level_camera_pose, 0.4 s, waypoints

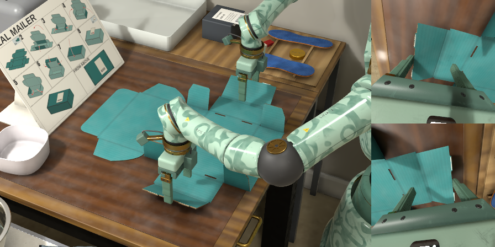R 178 1054 1468, 0 100 1, 45 -1 89, 92. L -28 1053 1060, 0 100 -3, 44 3 90, 92. Base. Camera 1101, -1 63 78, 100 1 0
R544764617500600501545499589092 L493763515500600497544503590092 B500500500

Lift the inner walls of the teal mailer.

R542761611500600501545500589067 L496761521501600499545500589067
